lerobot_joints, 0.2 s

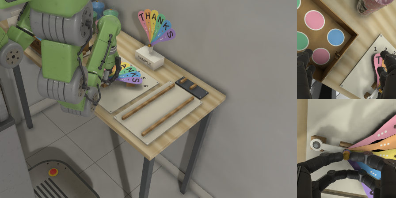R joints -31 -11 31 94 117 151 134, 383 -15 819, 0 0 -100, 97 25 0, 9, tips 18 -12 130, 18 13 130, -18 6 130, -18 -6 130. L joints 9 -23 35 120 118 156 -126, 405 232 912, 28 -3 -96, 59 -78 20, 126, tips 18 74 147, 18 -74 147, -18 -74 147, -18 74 147. Torso joints 704. Base. Camera -287 -766 1671, 57 45 -68, 68 -72 9
{"right_j1.pos": -31.1, "right_j2.pos": -11.0, "right_j3.pos": 30.8, "right_j4.pos": 94.4, "right_j5.pos": 117.2, "right_j6.pos": 151.2, "right_j7.pos": 133.9, "right_grip.pos": 7, "right_thumb_x.pos": 18.4, "right_thumb_y.pos": -12.2, "right_thumb_z.pos": 130.0, "right_index_x.pos": 18.4, "right_index_y.pos": 12.9, "right_index_z.pos": 129.7, "right_middle_x.pos": -18.4, "right_middle_y.pos": 6.1, "right_middle_z.pos": 129.5, "right_ring_x.pos": -18.4, "right_ring_y.pos": -5.6, "right_ring_z.pos": 129.5, "left_j1.pos": 9.5, "left_j2.pos": -22.8, "left_j3.pos": 34.9, "left_j4.pos": 119.6, "left_j5.pos": 117.6, "left_j6.pos": 156.4, "left_j7.pos": -125.7, "left_grip.pos": 100, "left_thumb_x.pos": 18.4, "left_thumb_y.pos": 74.0, "left_thumb_z.pos": 146.6, "left_index_x.pos": 18.4, "left_index_y.pos": -74.1, "left_index_z.pos": 146.5, "left_middle_x.pos": -18.4, "left_middle_y.pos": -74.1, "left_middle_z.pos": 146.5, "left_ring_x.pos": -18.4, "left_ring_y.pos": 74.1, "left_ring_z.pos": 146.5, "t1.pos": 703.7, "forward.pos": 0.0, "left.pos": 0.0, "turn_left.pos": 0.0}

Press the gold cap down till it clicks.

{"right_j1.pos": -31.1, "right_j2.pos": -10.7, "right_j3.pos": 30.1, "right_j4.pos": 94.5, "right_j5.pos": 117.8, "right_j6.pos": 150.5, "right_j7.pos": 134.5, "right_grip.pos": 0, "right_thumb_x.pos": 18.4, "right_thumb_y.pos": -9.7, "right_thumb_z.pos": 128.5, "right_index_x.pos": 18.4, "right_index_y.pos": 8.9, "right_index_z.pos": 127.7, "right_middle_x.pos": -18.4, "right_middle_y.pos": 2.6, "right_middle_z.pos": 127.5, "right_ring_x.pos": -18.4, "right_ring_y.pos": -2.1, "right_ring_z.pos": 127.6, "left_j1.pos": 9.5, "left_j2.pos": -22.7, "left_j3.pos": 34.8, "left_j4.pos": 119.6, "left_j5.pos": 117.6, "left_j6.pos": 156.4, "left_j7.pos": -125.7, "left_grip.pos": 100, "left_thumb_x.pos": 18.4, "left_thumb_y.pos": 74.0, "left_thumb_z.pos": 146.6, "left_index_x.pos": 18.4, "left_index_y.pos": -74.1, "left_index_z.pos": 146.5, "left_middle_x.pos": -18.4, "left_middle_y.pos": -74.1, "left_middle_z.pos": 146.5, "left_ring_x.pos": -18.4, "left_ring_y.pos": 74.1, "left_ring_z.pos": 146.5, "t1.pos": 703.7, "forward.pos": -0.1, "left.pos": -0.1, "turn_left.pos": 0.0}
